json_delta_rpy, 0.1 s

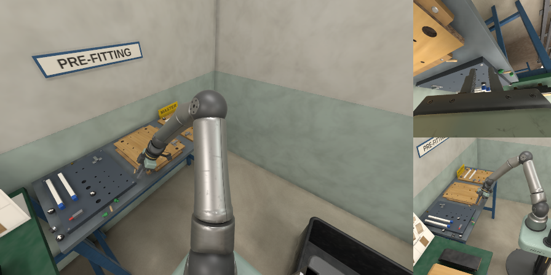R 548 -82 46, 29 55 -79, -89 46 -1, 25. Base. Camera -14 84 673, 49 -60 -63, -78 -63 0

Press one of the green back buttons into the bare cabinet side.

{"arm": {"position": {"x": -4.2, "y": 25.3, "z": -1.5}, "rotation": {"roll": -0.1, "pitch": 0.2, "yaw": 2.2}}}
